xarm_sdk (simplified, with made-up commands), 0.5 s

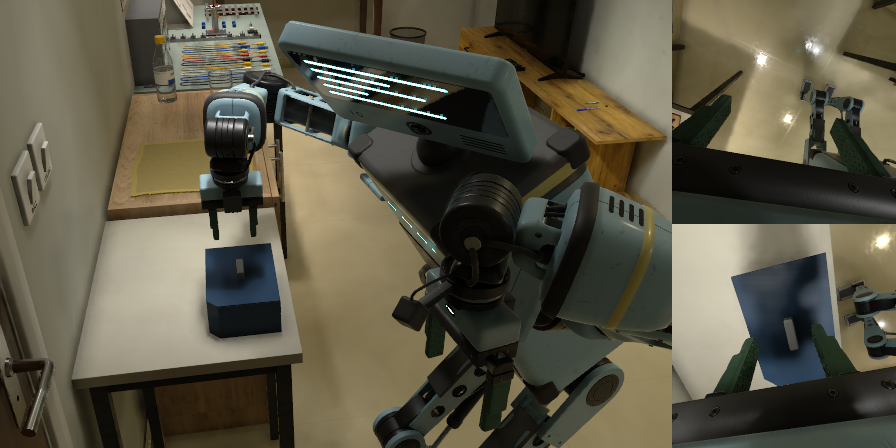R 401 -282 944, -2 -13 -99, -98 20 -1, 59. L 297 362 1095, 0 0 -100, 0 -100 0, 110. Base. Camera 636 839 1641, -32 -80 -52, -93 37 0
right.set_servo_cartesian([401.1, -282.3, 944.4, -179.6, -7.8, -101.7])
right.set_gripper_position(459)
left.set_servo_cartesian([297.4, 361.8, 1095.2, 179.9, 0.0, 0.1])
left.set_gripper_position(850)
base.move(0.0, 0.0, 0.0)

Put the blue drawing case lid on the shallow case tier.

right.set_servo_cartesian([403.8, -394.7, 991.9, -179.8, -7.9, -101.4])
right.set_gripper_position(539)
left.set_servo_cartesian([297.2, 361.5, 1095.2, 179.9, 0.0, 0.1])
